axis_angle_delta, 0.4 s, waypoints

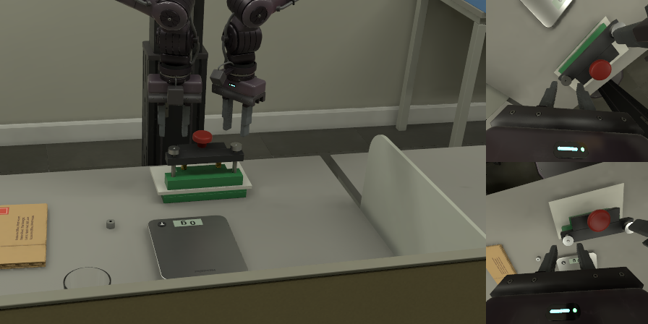R 410 -102 170, 0 0 -100, 13 99 0, 37. L 410 38 168, 0 0 -100, -79 -62 0, 37. Base. Camera 1963 -413 917, -85 26 -46, 26 96 7

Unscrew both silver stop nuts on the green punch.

right position: -0.1 0.2 -4.5; rotation: 0.01 -0.02 -1.00 12.5
left position: 0.0 0.3 -4.3; rotation: 0.01 0.02 -1.00 3.2
base: 0.0 0.0 0.0
